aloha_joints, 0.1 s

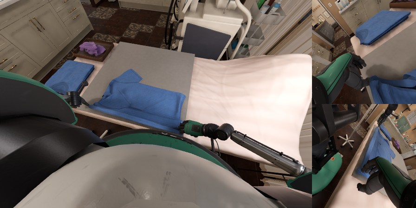R joints 15 61 -67 115 64 -32 -49, 240 -123 836, 10 0 -100, 4 100 1, 41, tips 15 17 124, 21 71 125, 4 76 126, -13 77 122, -28 79 109. L joints 17 86 -75 98 20 -53 148, 257 575 836, 14 0 -99, -8 -100 -1, 39, tips 15 -22 124, 22 -76 125, 4 -77 125, -13 -77 121, -27 -79 109. Torso joints 422. Base. Head 15 62. Camera 64 17 1462, 45 12 -89, 26 -97 0
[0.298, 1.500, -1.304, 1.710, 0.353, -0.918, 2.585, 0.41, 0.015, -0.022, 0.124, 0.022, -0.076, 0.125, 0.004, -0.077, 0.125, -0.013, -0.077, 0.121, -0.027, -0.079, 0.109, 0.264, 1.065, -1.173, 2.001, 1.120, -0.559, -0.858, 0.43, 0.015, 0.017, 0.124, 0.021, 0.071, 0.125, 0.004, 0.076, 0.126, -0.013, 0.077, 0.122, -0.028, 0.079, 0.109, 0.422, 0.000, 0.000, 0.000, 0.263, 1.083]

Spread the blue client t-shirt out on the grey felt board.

[0.288, 1.471, -1.310, 1.692, 0.328, -0.924, 2.609, 0.38, 0.015, -0.025, 0.124, 0.021, -0.075, 0.125, 0.004, -0.077, 0.125, -0.013, -0.076, 0.121, -0.027, -0.079, 0.109, 0.252, 1.039, -1.183, 1.972, 1.097, -0.544, -0.859, 0.42, 0.015, 0.017, 0.124, 0.021, 0.069, 0.125, 0.004, 0.076, 0.126, -0.013, 0.077, 0.122, -0.028, 0.079, 0.109, 0.422, 0.000, 0.000, 0.000, 0.262, 1.082]
